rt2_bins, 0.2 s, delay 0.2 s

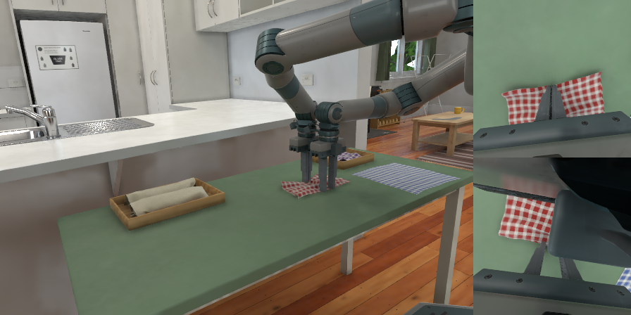R 476 186 14, 0 0 -100, 1 -100 0, 32. L 584 181 14, 0 0 -100, -1 -100 0, 2. Base. Camera -260 1013 413, 82 -51 -25, -54 -84 -5

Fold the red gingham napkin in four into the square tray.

0 126 127 129 127 128 128 191 128 128 128 128 128 128 251 128 128 128
